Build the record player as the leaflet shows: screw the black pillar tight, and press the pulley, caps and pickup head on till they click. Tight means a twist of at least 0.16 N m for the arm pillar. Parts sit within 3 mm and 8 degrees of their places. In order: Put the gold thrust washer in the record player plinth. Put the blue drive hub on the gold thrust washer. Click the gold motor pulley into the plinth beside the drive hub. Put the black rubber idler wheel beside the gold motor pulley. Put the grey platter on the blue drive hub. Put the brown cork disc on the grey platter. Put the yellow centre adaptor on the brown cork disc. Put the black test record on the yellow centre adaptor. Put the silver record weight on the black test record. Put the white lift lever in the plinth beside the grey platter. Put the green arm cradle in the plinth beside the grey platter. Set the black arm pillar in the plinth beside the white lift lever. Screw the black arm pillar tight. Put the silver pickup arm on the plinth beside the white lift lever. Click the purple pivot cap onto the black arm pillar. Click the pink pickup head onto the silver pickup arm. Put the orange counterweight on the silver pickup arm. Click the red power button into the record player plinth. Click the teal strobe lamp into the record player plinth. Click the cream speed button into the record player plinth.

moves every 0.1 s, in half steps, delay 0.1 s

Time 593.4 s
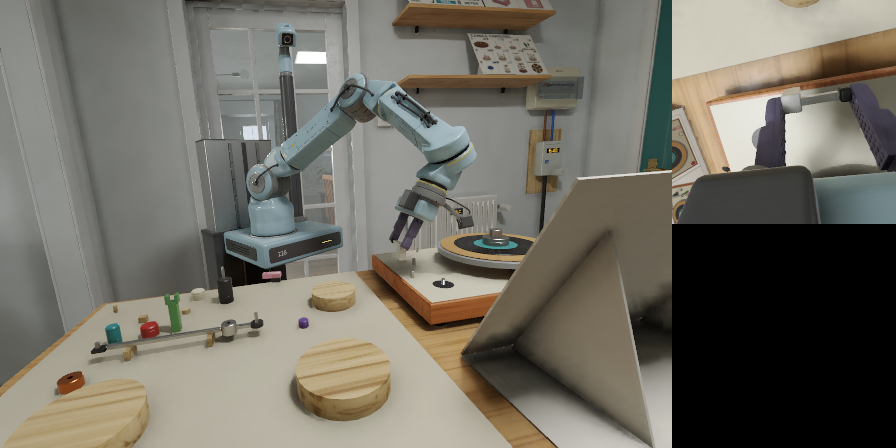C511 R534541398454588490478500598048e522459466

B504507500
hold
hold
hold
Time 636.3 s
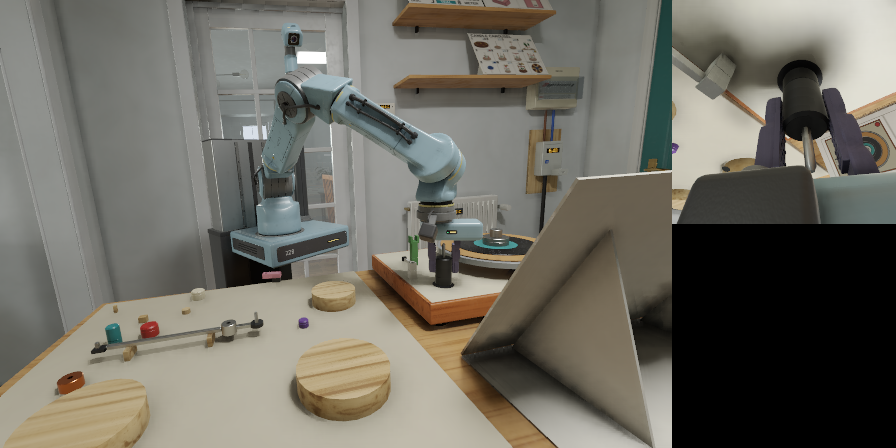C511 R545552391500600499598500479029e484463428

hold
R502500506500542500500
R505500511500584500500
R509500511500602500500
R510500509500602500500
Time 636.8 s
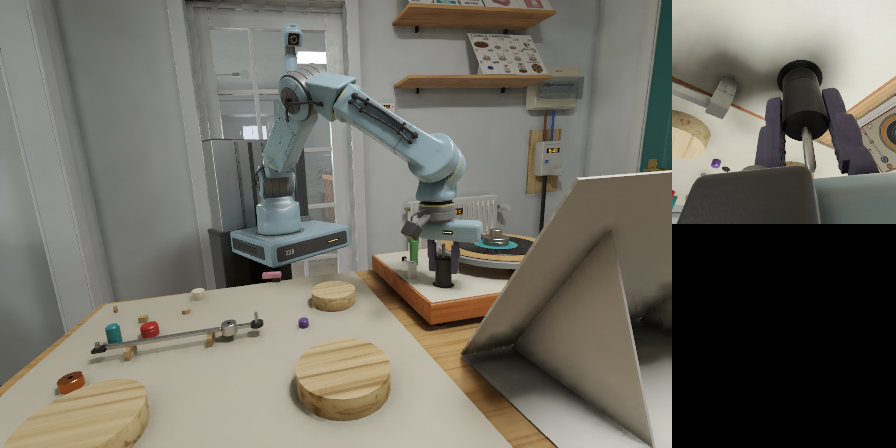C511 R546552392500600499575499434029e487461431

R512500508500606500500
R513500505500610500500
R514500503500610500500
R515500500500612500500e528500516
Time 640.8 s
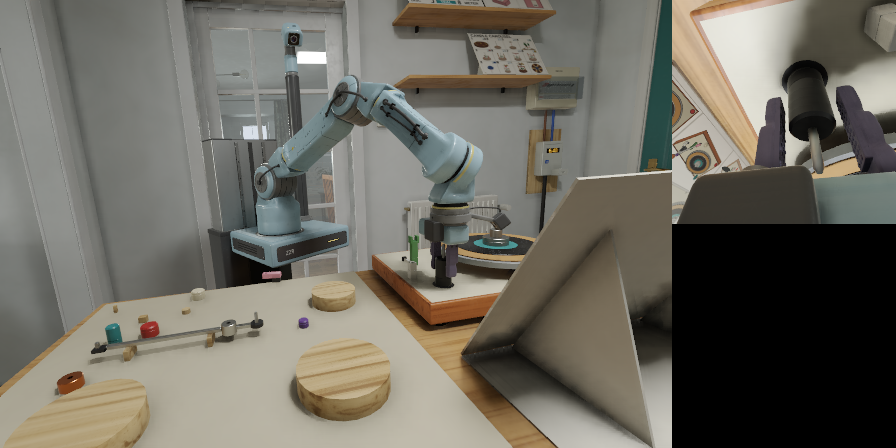C511 R551552386501600499455501589039e513464447

R514502512500386500500
R511500515500386500500
R507500517500386500500
R503500518500386500500e471490482
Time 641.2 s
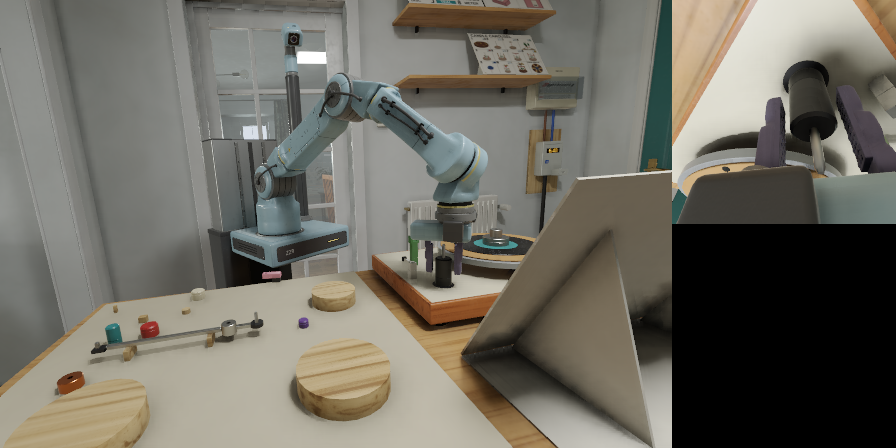C511 R553553389501600499402501522039e508462444

R499500518500386500500
R494500518500384500500
R492500518500386500500
R489500515500384500500
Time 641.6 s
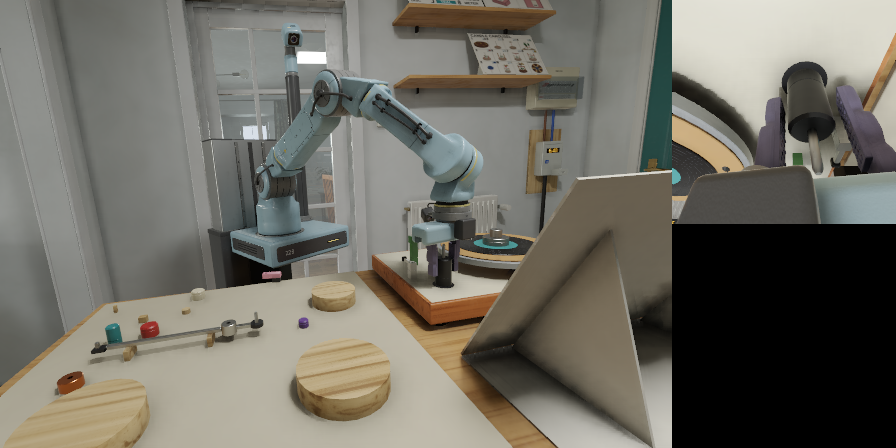C511 R552553392501600499414500449039e503461441

R488498512500388500500
R484500509500386500500
R483500505500384500500
R480500500500386500500
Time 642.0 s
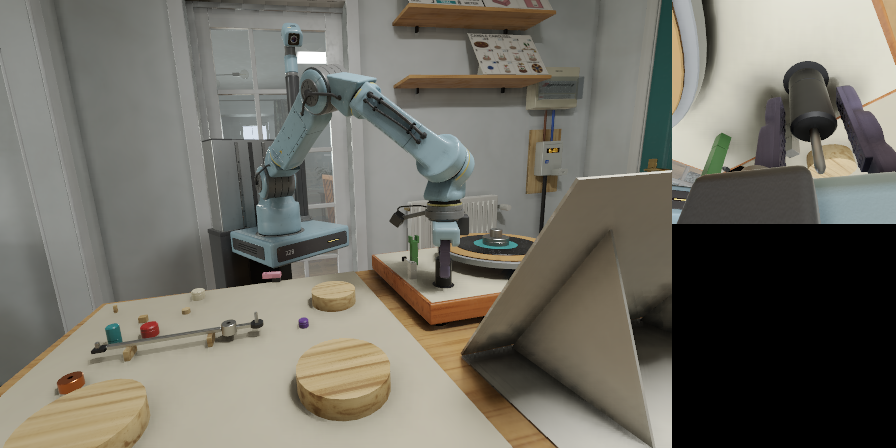C511 R549552395500600499494499400039e495459437

R481500497500388500500
R484500494500394500500
R485500491500394500500
R488500488500396500500e467516473
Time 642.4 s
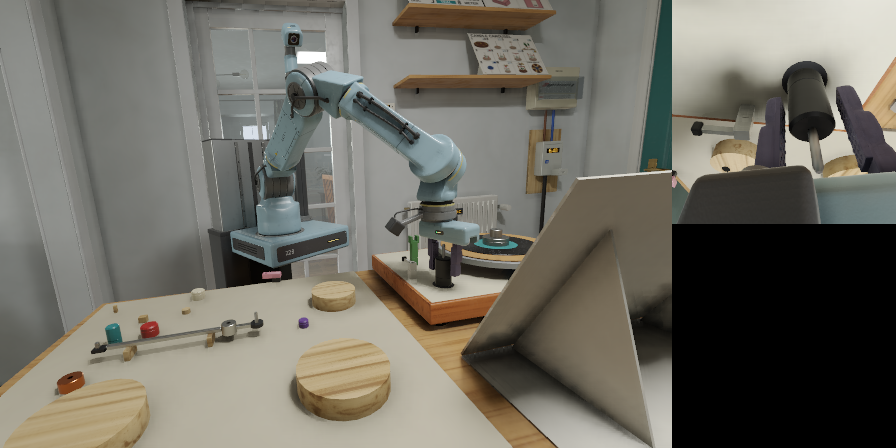C511 R545552394500600499569499428039e488460432

R496500484500398500500e467526468
R500502485502416499485e478522479
R501502491502454499500e492512490
R499500498
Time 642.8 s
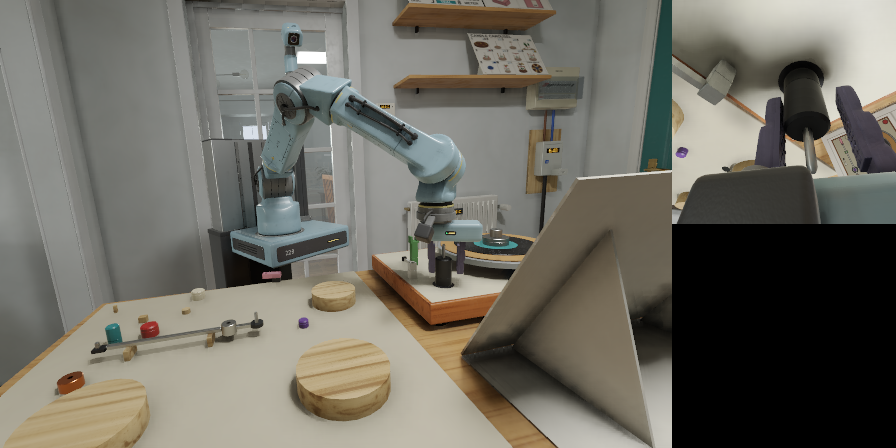C511 R545553391500600499598500478030e483464427

hold
hold
R500500500500500500491
hold
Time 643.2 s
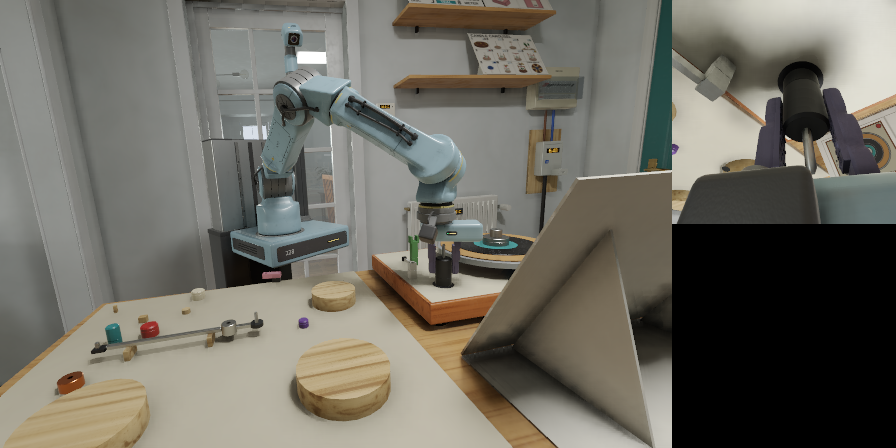C511 R545553391500600499598500479029e483464427

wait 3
R498500501
hold
hold
R500500504500544500500e518484518
R504500509500588500500
R506500510498604501500
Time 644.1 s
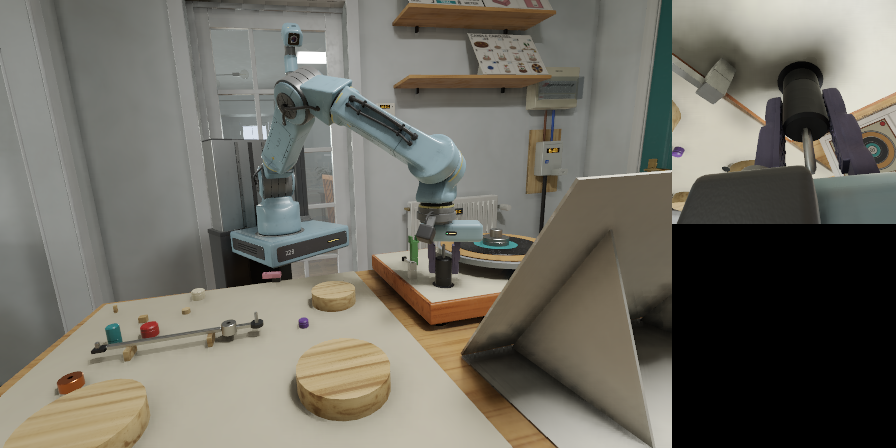C511 R545553392500600499591500458029e487462430

R508500510498606501500
R511500506500604500500
R512500504500608500500
R513500501498612501500
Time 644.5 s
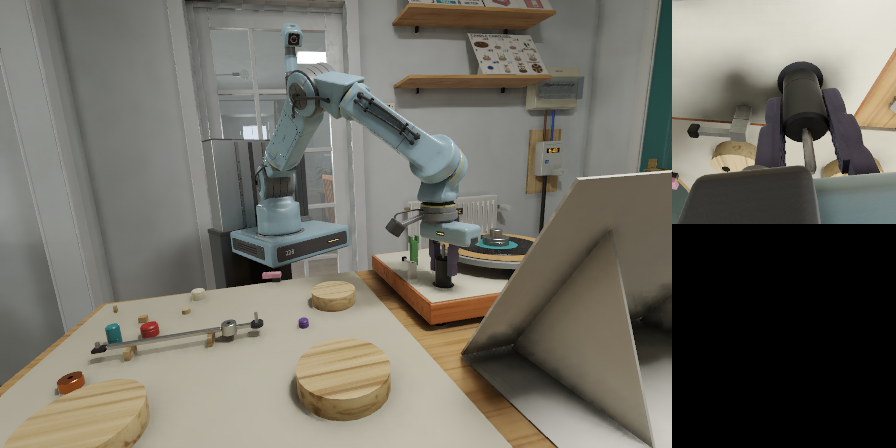C511 R547553393501600499534499406029e493459435

R514500498498614501500
R513500495500614500500
R512500493501614502500
R511500489501614502500
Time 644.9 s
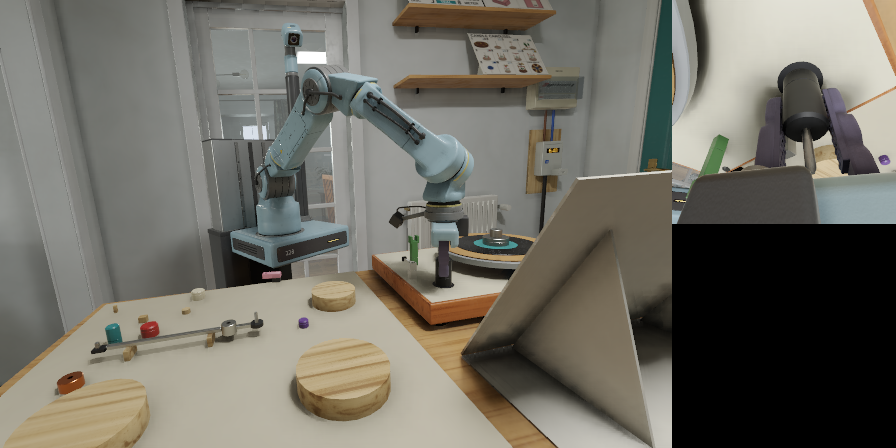C511 R550553393501600499450500413029e500459440

R508500488501612502500
R505500485501614502500
R502500484500614500500
R500500485500614500500e522510510
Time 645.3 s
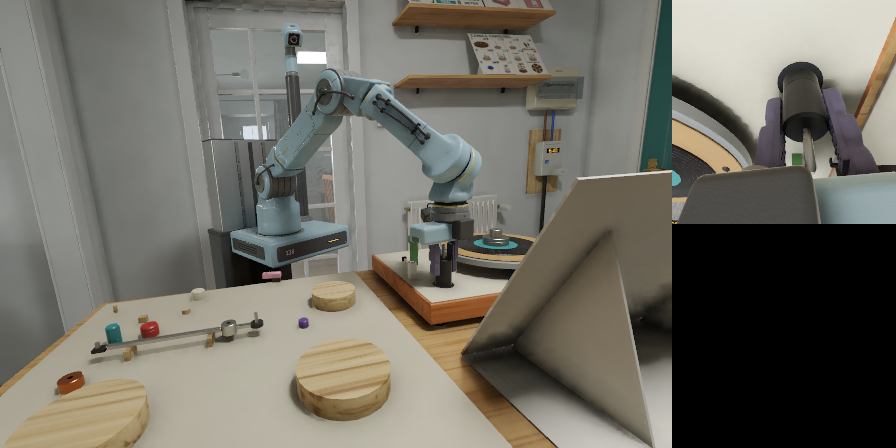C511 R552553391501600499402501481029e507461444

R498500484501614502500
R494500485500614500500
R490500487500612500500
R489500489500614500500
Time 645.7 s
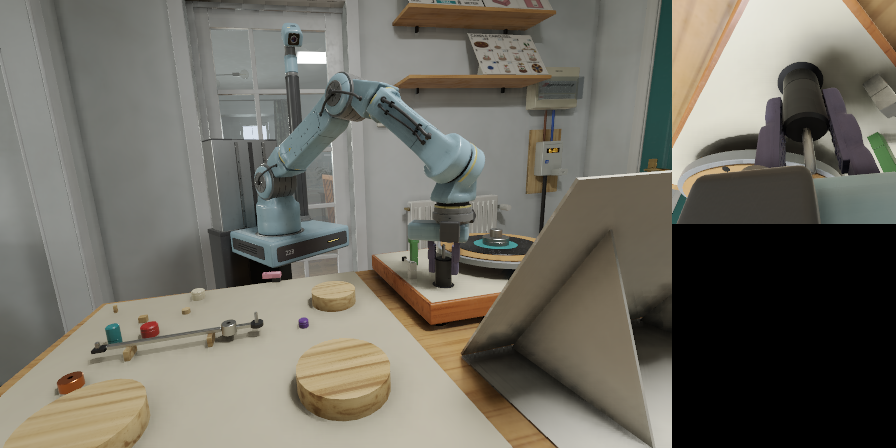C511 R552553388501600499416501554029e511463446

R485500491500616500500
R485500495500614500500
R484500498500616500500
R486500502500604500500
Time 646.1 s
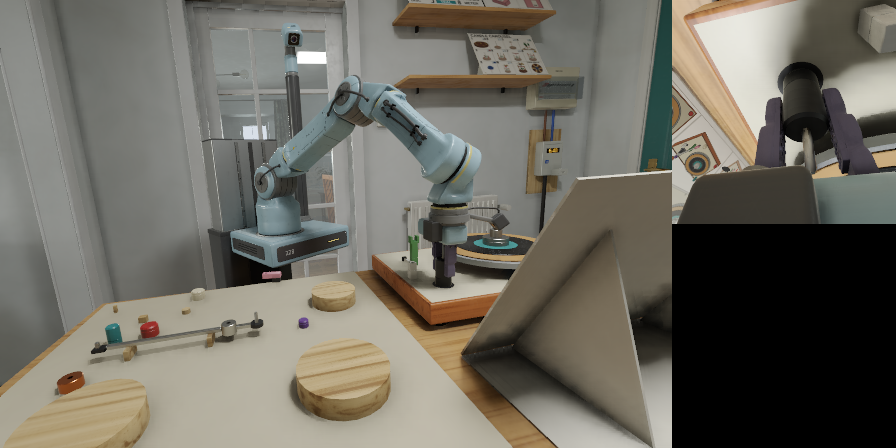C511 R549553387500600499488501599029e516464451

R488500503500592500500
R491500504500578500500
R493500503500564500500
R493500503500556500500
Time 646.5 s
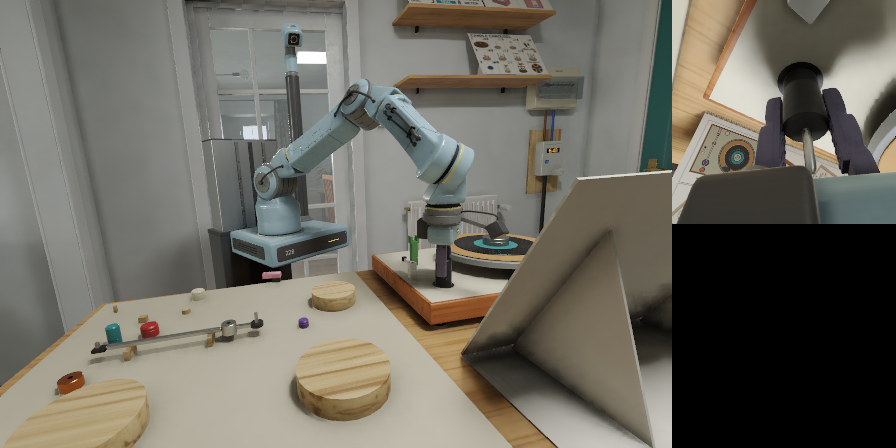C511 R547553387500600499555500584029e521466455

R495500504500548500500
R495500504500544500500
R497500503500538500500
R497500503500534500500
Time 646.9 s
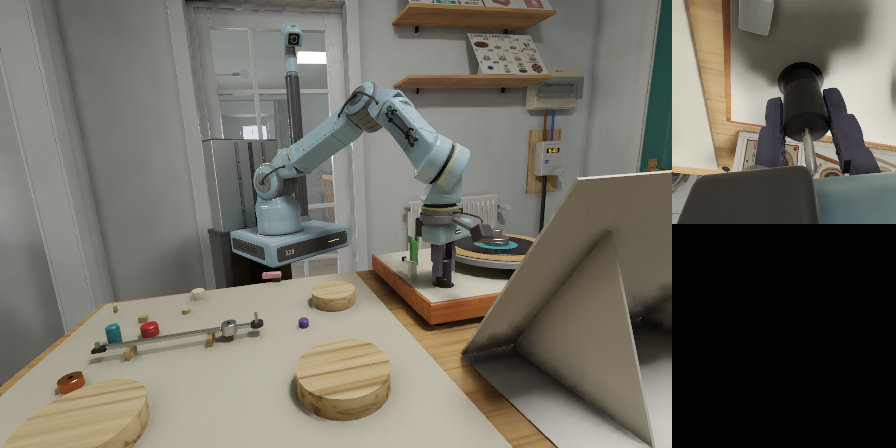C511 R545553388501600500583500555029e524467458

R497500503500532500500
R499500503500524500500
R500500500500512500500
hold
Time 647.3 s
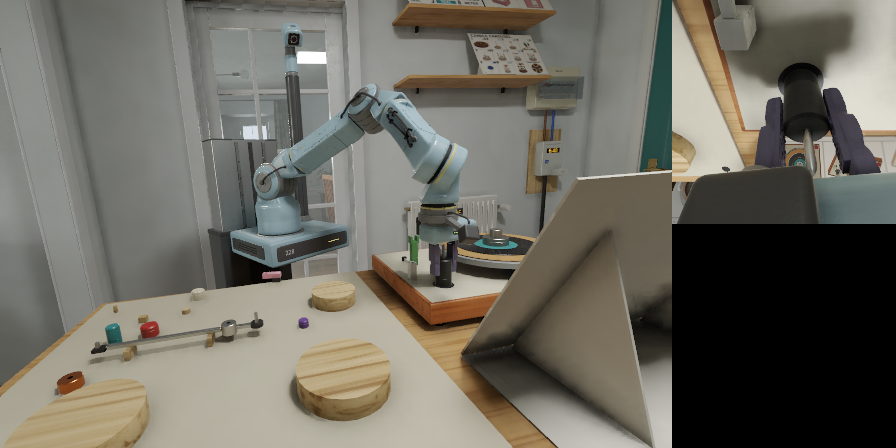C511 R545553389501600500592500540029e525468459

hold
R499500498500504500510
R499500498500504500509
hold
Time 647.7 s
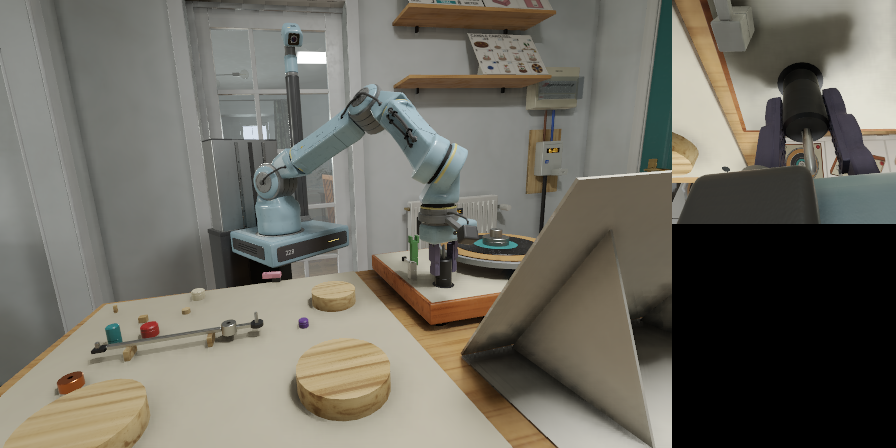C511 R545553389501600500592500539035e525468459

hold
hold
R498498501
hold
R497500499
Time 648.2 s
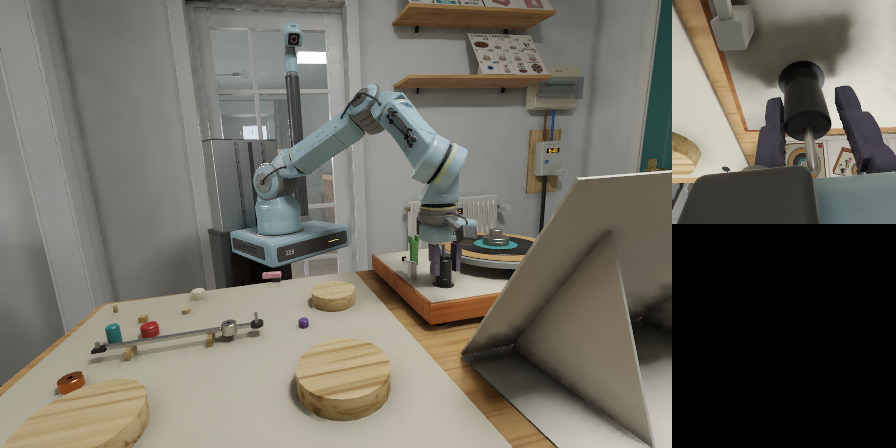C511 R545553389501600500592500538038e525468459

hold
R500500500
hold
hold
R500470500
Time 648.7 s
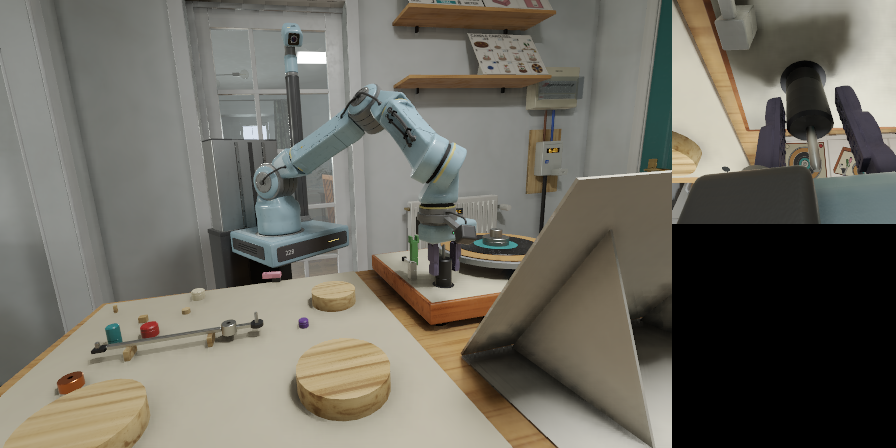C511 R545553389501600500592500538038e525468459

R500436500
R500414500
R497414499500498500493
R490436498500488500500
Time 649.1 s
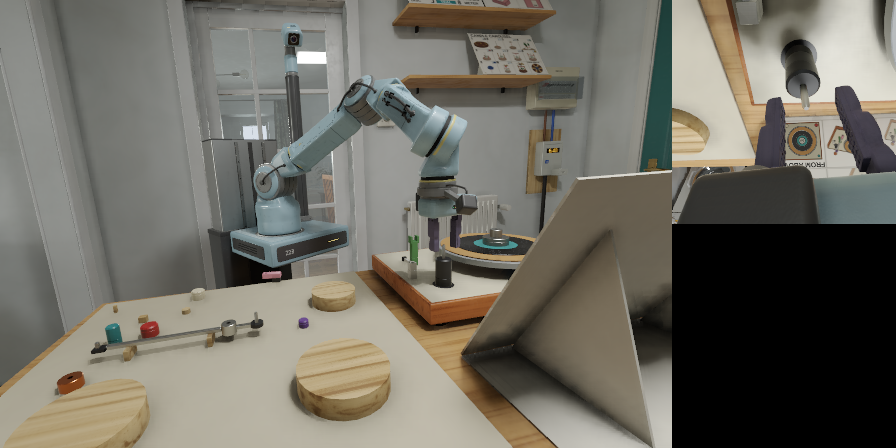C511 R544536389501600500592499539036e522460462

R484464498500478500500
R479490496500470500500
R476502495500466500500
R472506496500464500500
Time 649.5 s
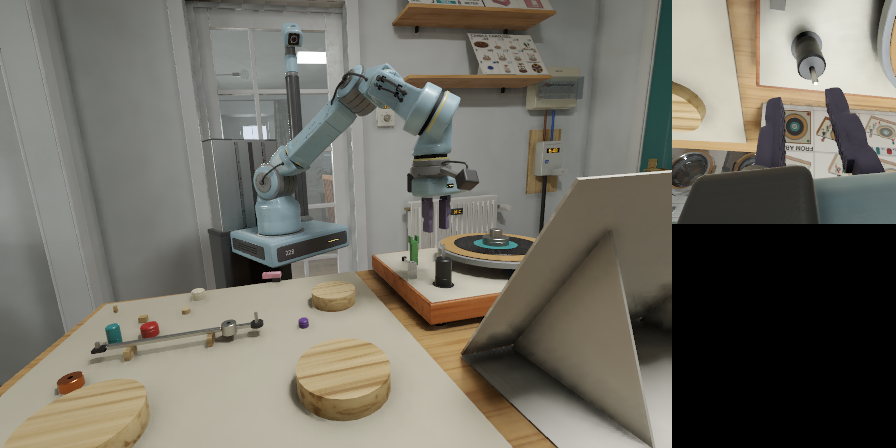C511 R541532388501600499584500555031e519456462

R472506494500462500500
R472508496501462502500
R474508494500462500500
R474506496500462500500
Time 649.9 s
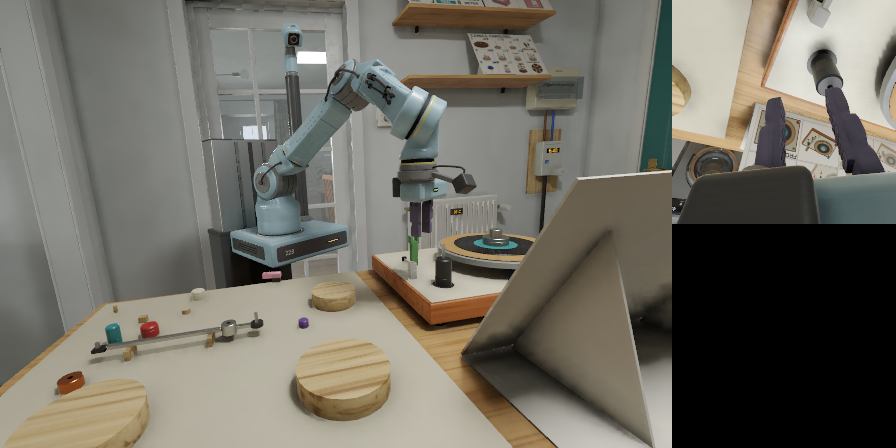C511 R534534387501600499562500579031e513452459

R472506494500464500500
R474506496500462500500
R472506496500462500500
R472506494500462500500
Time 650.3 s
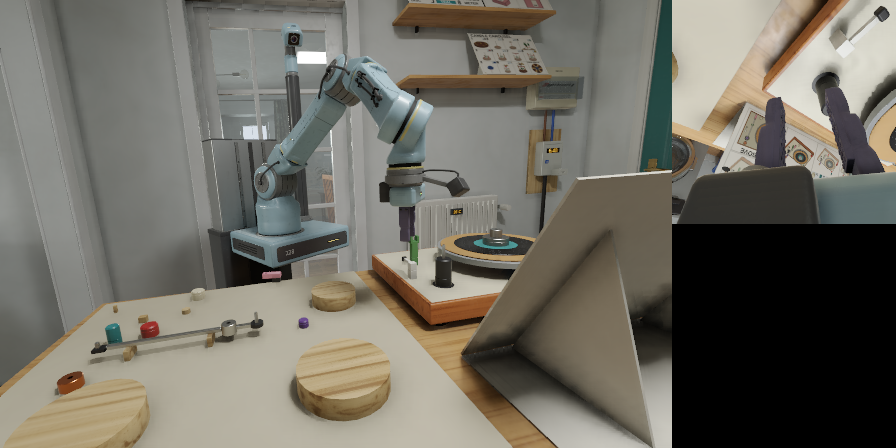C511 R528535386501600499537500593031e508449456

R472508494500462500500e471490482
R474506496500464500500e472490484
R472504496500462500500e474490485
R474508496500462500500
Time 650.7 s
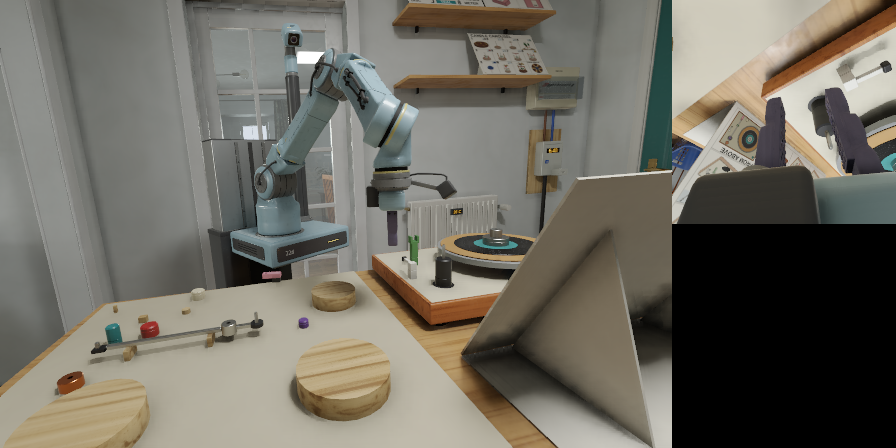C511 R523536385501600499513501599031e504448454

R474508494500464500500
R472506496500462500500
R472506496500462500500
R472506494501462502500
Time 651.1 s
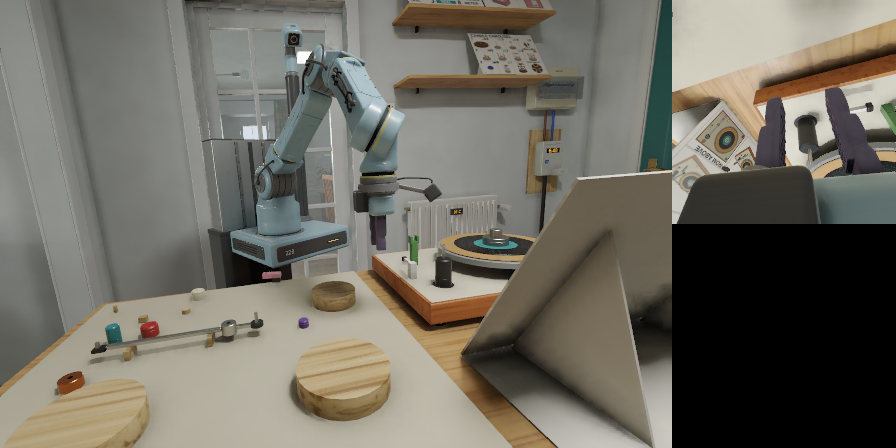C511 R516538384501600499480501598031e497445450

R474508494501462502500
R474508496500462500500
R472506496500464500500
R472506496500464500500
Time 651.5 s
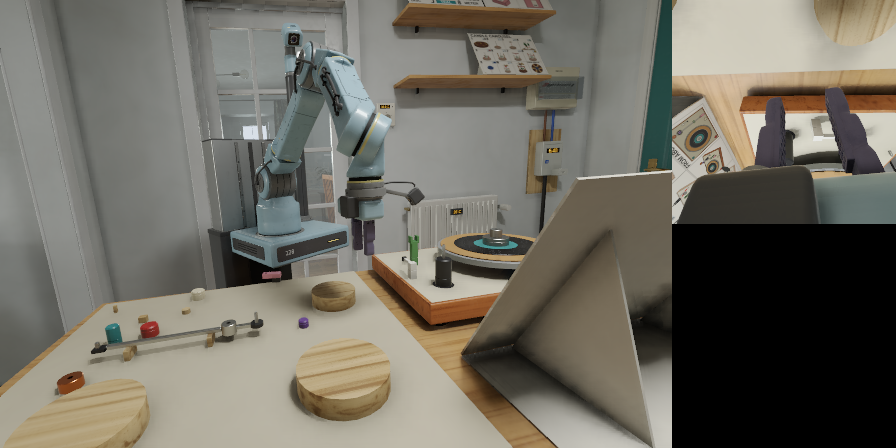C511 R510540383500600499454501589031e492444448

R472506494500462500500
R472506494500462500500
R474506496500462500500
R474506496500462500500
